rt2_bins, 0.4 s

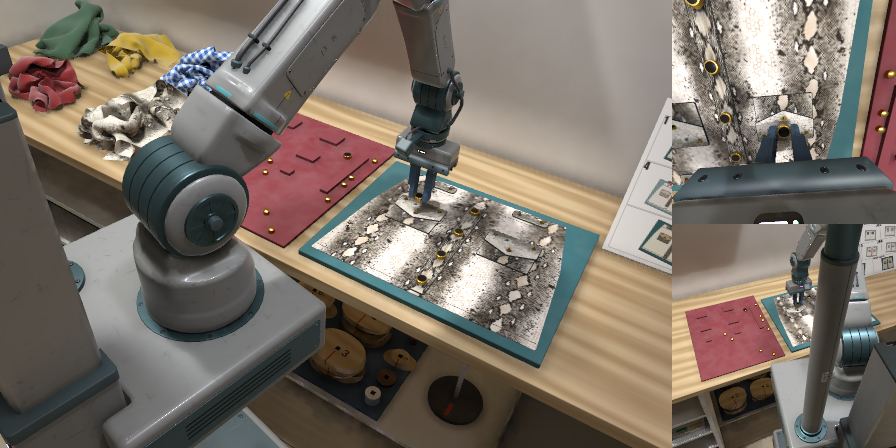R 576 16 68, 0 0 -100, -20 98 0, 19. Base. Camera -211 -485 712, 58 53 -62, 70 -72 4

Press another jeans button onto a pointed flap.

0 126 129 110 128 128 128 255 128 128 128
